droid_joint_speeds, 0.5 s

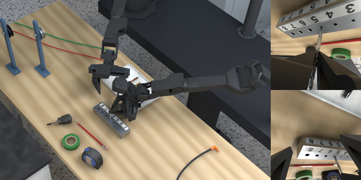R joints 38 38 66 4 49 0, 537 -84 58, 32 32 -89, -60 80 7, 66. L joints 41 48 51 3 33 -3, 593 0 78, 54 -51 -67, 68 73 -1, 3. Camera 1212 763 1383, -44 -46 -77, -75 66 3

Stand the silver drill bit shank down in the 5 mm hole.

[0.00, 0.00, 0.00, 0.00, 0.00, 0.00, 0.00, 0.00, 0.04, -0.03, 0.01, 0.01, -0.01, 1.00]
